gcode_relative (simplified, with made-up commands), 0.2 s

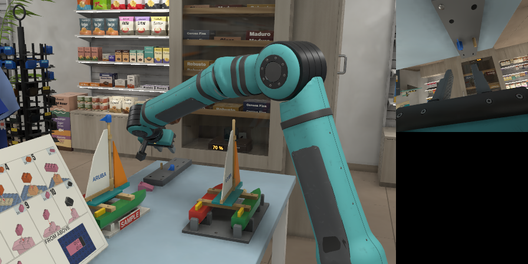R 645 -610 875, -12 -80 -59, 99 -16 0, 38. Base. Camera 264 816 1258, 18 -96 -21, -98 -19 1

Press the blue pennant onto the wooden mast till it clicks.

G91 G1 X-0.6 Y-17.7 Z-19.7 A-0.5 B0.3 C-0.2 S37.6
